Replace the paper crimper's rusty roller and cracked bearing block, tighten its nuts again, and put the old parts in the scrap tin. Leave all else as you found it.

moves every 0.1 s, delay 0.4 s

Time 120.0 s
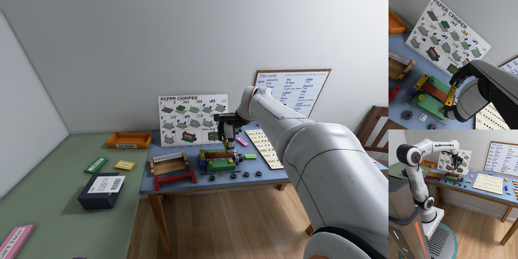C533 R532604386501600500487500599066t521522677i534609678m509611678r486560580l469559572e536535251

R455499482
R454500482499498501500
R454501481499497501500
R455503481499497501500
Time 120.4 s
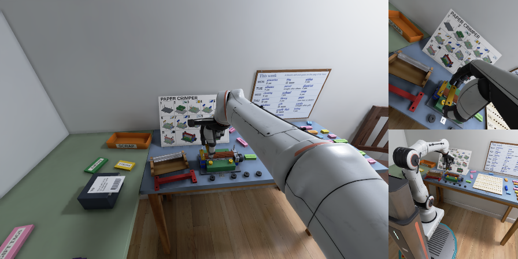C533 R509604377501600500483500599066t521522677i534609678m509611678r486560580l469559572e540536244

R459508483500497501500
R473524489
R488538495499498501500
R497541499499498501500
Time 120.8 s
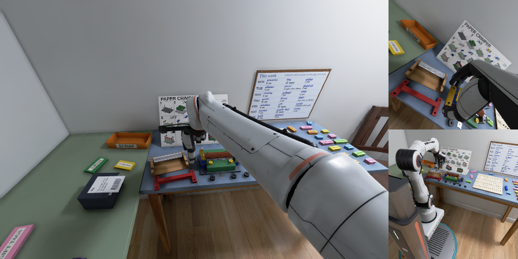C533 R491604369501600500480500598066t521522677i534609678m509611678r486560580l469559572e545536244

R500536500500498501500
R502528500
R502520500500500501500
R502511500
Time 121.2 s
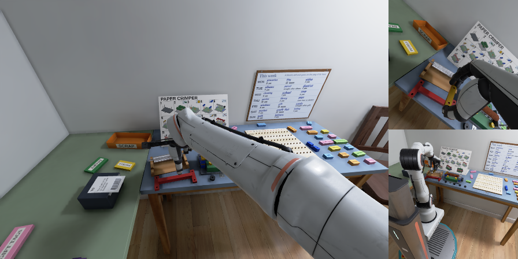C533 R483618366501600500477500597066t521522677i534609678m509611678r486560580l469559572e546536247

R501503500t499513498i500494499r500501499
hold
hold
hold
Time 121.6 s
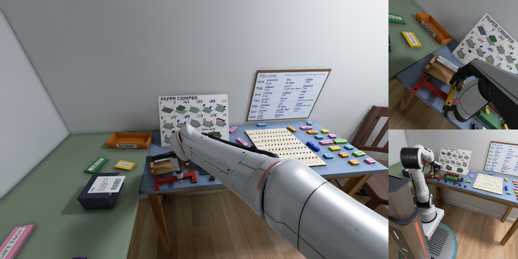C533 R483628366500600500476500597066t521522677i534609678m509611678r486560580l469559572e544535249

hold
hold
R502499500i499499500m500491498
hold
